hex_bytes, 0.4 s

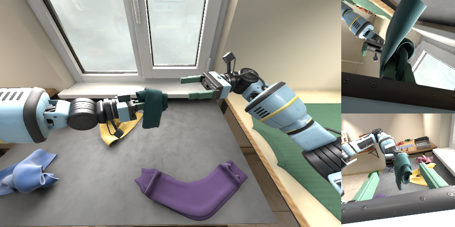R 58 197 341, -98 1 -18, -18 1 98, 90. L -62 251 327, 89 14 44, -46 23 86, 11. Base. Head 0 43. Camera 606, 0 68 73, 100 0 0

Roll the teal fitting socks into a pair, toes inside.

8008008008008008002F18158067FA7D582A743F08800800800800800
